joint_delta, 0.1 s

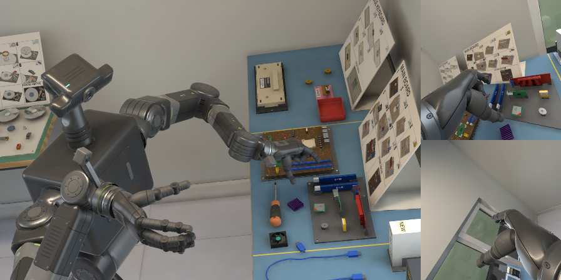R joints 94 61 -43 129 -140 90 -33, 455 -267 652, 87 49 1, 49 -87 -5, 96, tips 15 -12 123, 21 106 124, 4 106 125, -13 107 122, -28 104 102. L joints -2 66 -15 132 3 -92 97, 390 432 161, 33 18 -93, -54 -77 -34, 56, tips 15 2 125, 15 -95 126, 6 -44 74, -10 -40 67, -22 -39 60. Torso joints 352. Base. Camera 994 -981 1435, -44 68 -59, 89 43 -16

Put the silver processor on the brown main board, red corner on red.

R497502500502498498502500 L553457483474520440505488t500492495i500510491m500500501r500499500l500499501 T502
